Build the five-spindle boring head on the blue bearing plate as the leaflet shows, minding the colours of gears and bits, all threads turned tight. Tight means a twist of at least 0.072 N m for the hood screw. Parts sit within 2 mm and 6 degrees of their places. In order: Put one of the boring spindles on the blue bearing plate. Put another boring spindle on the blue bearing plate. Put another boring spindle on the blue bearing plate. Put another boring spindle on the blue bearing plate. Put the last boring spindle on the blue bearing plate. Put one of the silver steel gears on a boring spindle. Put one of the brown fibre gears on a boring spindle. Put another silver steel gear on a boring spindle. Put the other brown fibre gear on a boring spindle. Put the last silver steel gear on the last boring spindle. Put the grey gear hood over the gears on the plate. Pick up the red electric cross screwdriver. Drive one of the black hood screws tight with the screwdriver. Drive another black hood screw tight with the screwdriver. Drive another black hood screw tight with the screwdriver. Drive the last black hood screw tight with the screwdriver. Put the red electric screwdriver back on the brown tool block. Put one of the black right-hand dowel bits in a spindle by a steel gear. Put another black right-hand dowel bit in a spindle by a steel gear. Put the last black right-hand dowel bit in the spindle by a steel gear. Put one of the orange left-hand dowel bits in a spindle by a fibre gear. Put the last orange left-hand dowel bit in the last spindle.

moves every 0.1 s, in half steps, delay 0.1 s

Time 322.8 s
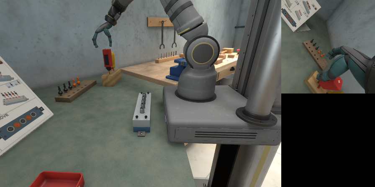C523 R448513451501600500400501498062t513502604i520577606m505576605e514462390

R486472607501524502500
R490492575501516502500
R495506545
R498508520
hold
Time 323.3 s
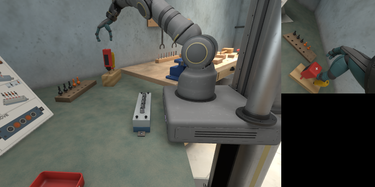C523 R445507475500600499401501516062t513502604i520577606m505576605e508475408

R498500501
hold
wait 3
R499508498t500503500m500499500
R501518497t500508500i500498500m500497500
R504536494t500502500m500498500
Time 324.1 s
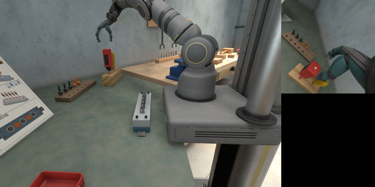C523 R445508476500600500401500516061t513503604i520577606m505576605e508476408

R505548491500502500500t500504500m500498500
R505554491t500498500i500498500
R502554495
R501552497
R500552500
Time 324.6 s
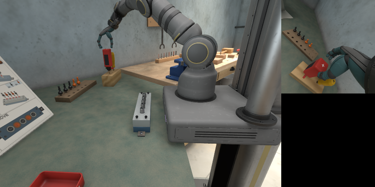C523 R446518475500600500401500517055t513506604i520574605m505574605e508473404

R500552500e489508494
R500550500
R499540498
R500530500
R500516500
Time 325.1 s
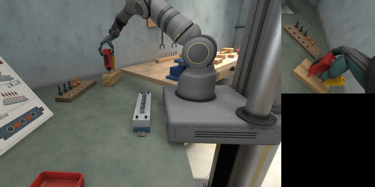C523 R446528475500600500401500517056t513505604i520574605m505574605e506475403

hold
hold
hold
Rt502514500i498487500m498488500
Rt501518502i499492502m497491503
Rt501518501i500492502m498492503
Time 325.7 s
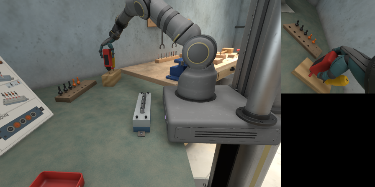C523 R446531475500600500401500517051t513508604i520571606m505571605e506475403

Rt501518499i500492501m499492502
Rt502524496i501492501m499491501
Rt501527495i501492501m499490501
Rt500527494i500490500m499489499
Rt499527494m500489499
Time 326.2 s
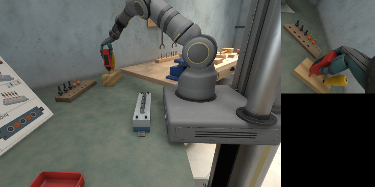C523 R446531475500600500401500517037t514517607i520567608m502566610e506475403

Rt499527494
hold
hold
hold
hold
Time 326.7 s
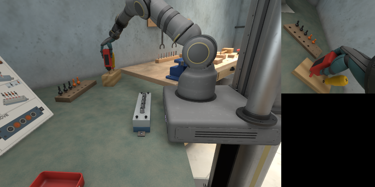C523 R446530475500600500401500517037t510517607i520566609m502567611e506475403

hold
hold
hold
hold
hold
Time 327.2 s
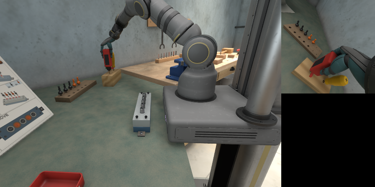C523 R446530475500600500401500517037t510517607i520566609m502567611e506475403

R498500501
R498496501
R498490501
R500484500
R500474500
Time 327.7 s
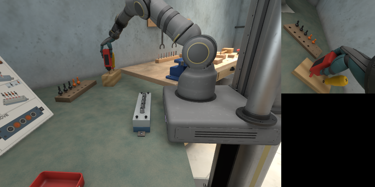C523 R446530475500600499401500517037t510517607i520566609m502567611e506475403

R500468500
R500460500
R500456500
R500452500
R500448500
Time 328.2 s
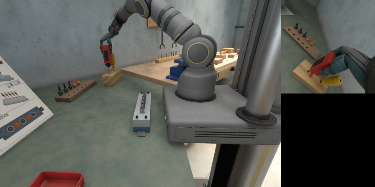C523 R446525475500600500401500517037t510517607i520566609m502567611e507474403

R500442500
R500438500
R499444498
R499456498
R500470500
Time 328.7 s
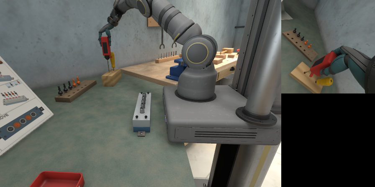C523 R446513475500600500401500517037t510517607i520566609m502567611e508473405

R500480500
hold
hold
hold
B499500500
B492503500
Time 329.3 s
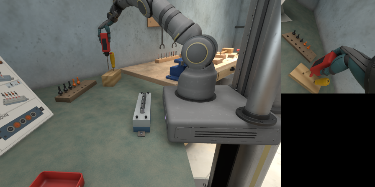C523 R446508475500600500401500517037t510517607i520566609m502567611e509473406

B478508500
B462513499
B451516499
B447518499
B450517500
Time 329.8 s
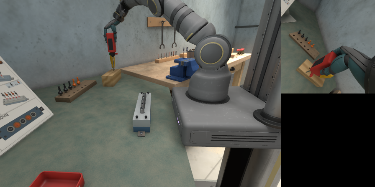C523 R458508470500600500401500517037t510517607i520566609m502567611e521473400

B458514500
B472509500
B487502499
B490492498
B484482497
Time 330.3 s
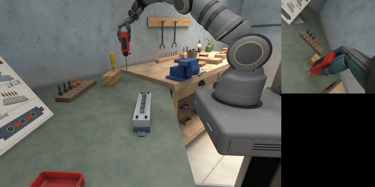C523 R477507462499600500401499517037t510517607i520566609m502567611e539473393

R507496506500500500500 B479478497
R510494504 B483482498
hold
hold
hold
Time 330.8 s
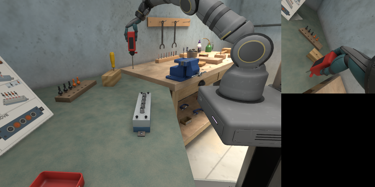C523 R485508471500600500402500518037t510517607i520566609m502567611e547473400

hold
hold
hold
hold
R502498488
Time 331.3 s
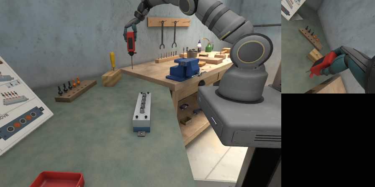C523 R484508470500600500402500518037t510517607i520566609m502567611e546473400

R507498475
R514498449500498500500
R521498424
R529498393500496500500
R536500371500496500500
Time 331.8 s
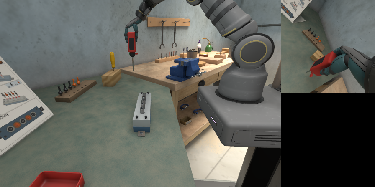C523 R487508461500600500401500517037t510517607i520566609m502567611e549467392

R540502356499494498500
R541502351499494498500
R541502351499494498500
R541502351
R540502354497494499500
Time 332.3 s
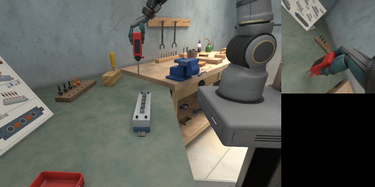C523 R494509432500600501401500514037t510517607i520566609m502567611e574452375

R537502359
R532504377500494500500
R527510398
R518516432
R510518461
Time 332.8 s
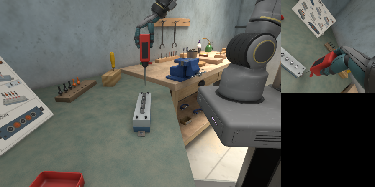C523 R503512401499600501400499510037t510517607i520566609m502567611e601453375

R503512486
R498504496
hold
R498498501
hold
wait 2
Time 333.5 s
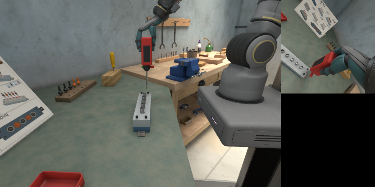C523 R504514397500600500400500510037t510517607i520566609m502567611e604454374

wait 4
R504502500
R510506503
R510508503
R505508502
R500510500
R498512501
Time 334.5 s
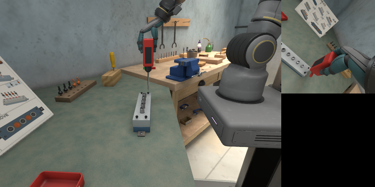C523 R505515398500600500400500510037t510517607i520566609m502567611e605454374

R498512501
R498510501
R498508501
R498506501
R499506503
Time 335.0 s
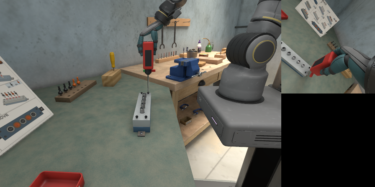C523 R505518398500600500400500510037t510517607i520566609m502567611e604454375

R498508501
R498508501
hold
hold
hold
hold
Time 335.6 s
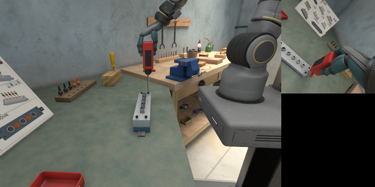C523 R505518398499600500400499510037t509517607i520566609m502567611e604454375

hold
R500508500
hold
R499510503
R499510503
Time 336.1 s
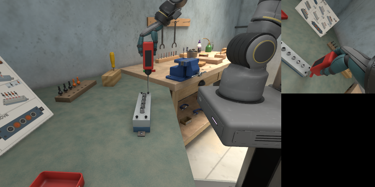C523 R505519397499600500400499510037t509517607i520566609m502567611e604454375

hold
hold
hold
hold
hold
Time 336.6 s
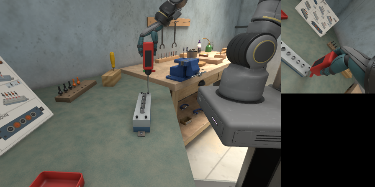C523 R505519398499600500400499510037t509517607i520566609m502567611e604454375

hold
hold
hold
hold
hold
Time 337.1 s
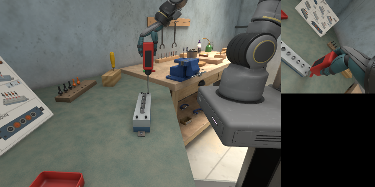C523 R505519398499600500400499510037t509517607i520566609m502567611e604454375

hold
R498510501
hold
hold
hold
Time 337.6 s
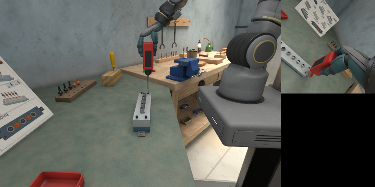C523 R505519398499600500400499510037t509517607i520566609m502567611e604454375

hold
hold
hold
hold
hold
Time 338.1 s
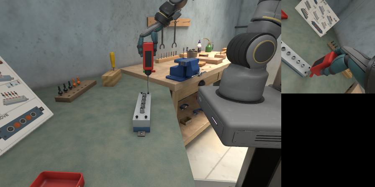C523 R505519398499600500400499510037t509517607i520566609m502567611e604454375

hold
hold
R500508500
hold
hold
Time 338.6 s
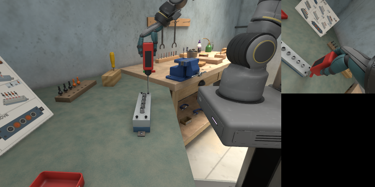C523 R505519398499600500400499510037t509517607i520566609m502567611e604454375

hold
R498508501
hold
hold
hold
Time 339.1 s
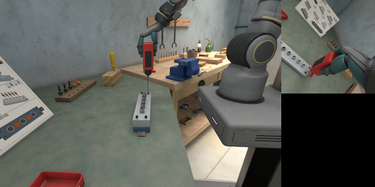C523 R505519398499600500400499510037t509517607i520566609m502567611e604454375

hold
hold
hold
hold
hold
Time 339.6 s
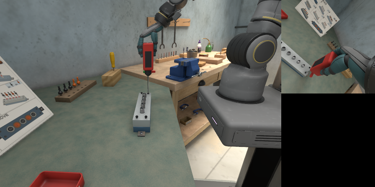C523 R505519398499600500400499510037t509517607i520566609m502567611e604454375

hold
hold
hold
hold
hold
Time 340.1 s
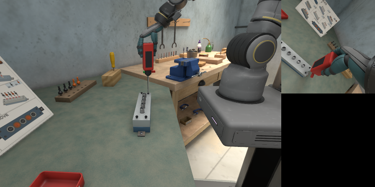C523 R505520397499600500400499509037t506518606i521565609m502568611e604454375

hold
hold
Rt509524496
Rt511526496
Rt512525496
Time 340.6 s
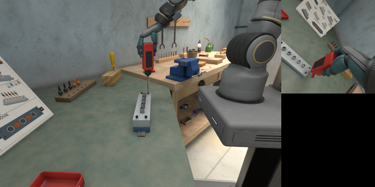C523 R505520397499600500400499509036t503518606i521565609m503569611e604454375

Rt513525496
Rt513525496
Rt514525496
hold
hold
